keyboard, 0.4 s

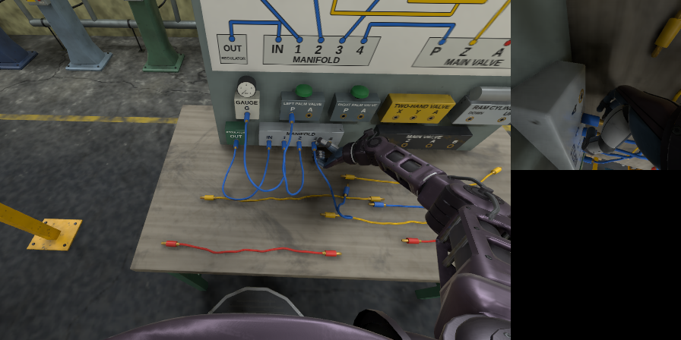R 190 577 477, -80 5 60, -5 99 -14, 18, tips 14 18 91, 14 61 91, 5 36 62, -9 33 56, -18 33 51. Base. Head 2 56. Camera 1446, 0 83 56, 100 0 0

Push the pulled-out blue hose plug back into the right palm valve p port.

> d48 r16 s29 i2 q2 l1 x1 little 0 0 -1
